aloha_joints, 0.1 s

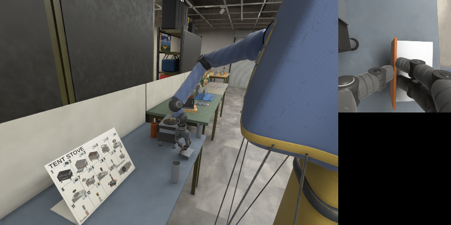R joints 76 43 -125 111 -67 -31 -17, 522 -354 71, -1 -28 -96, -100 6 -1, 0, tips 0 -11 176, 15 9 178, -15 10 178. Torso joints 897. Base. Camera 182 664 721, 39 -85 -34, -90 -43 5
[1.319, 0.751, -2.179, 1.930, -1.168, -0.538, -0.288, 0.00, 0.000, -0.011, 0.176, 0.015, 0.009, 0.178, -0.015, 0.010, 0.178, 0.897, 0.000, 0.000, 0.000]

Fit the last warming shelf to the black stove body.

[1.387, 0.774, -2.171, 2.011, -1.237, -0.505, -0.232, 0.00, 0.000, 0.014, 0.162, 0.015, -0.010, 0.168, -0.015, -0.009, 0.169, 0.899, 0.000, 0.000, 0.000]
